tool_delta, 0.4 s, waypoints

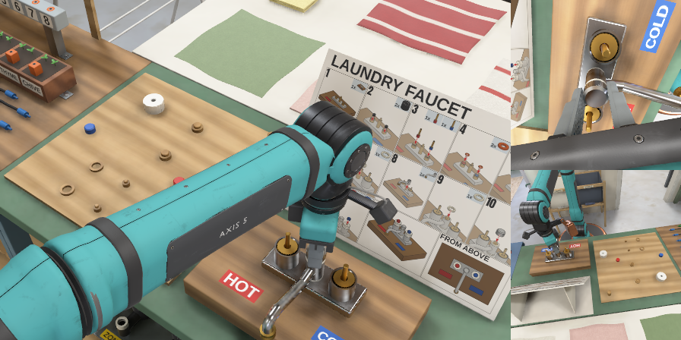R 94 749 550, 0 100 0, -19 0 -98, 29. Camera 873, 0 72 69, 100 0 0

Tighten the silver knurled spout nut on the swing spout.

R500500500500500617489
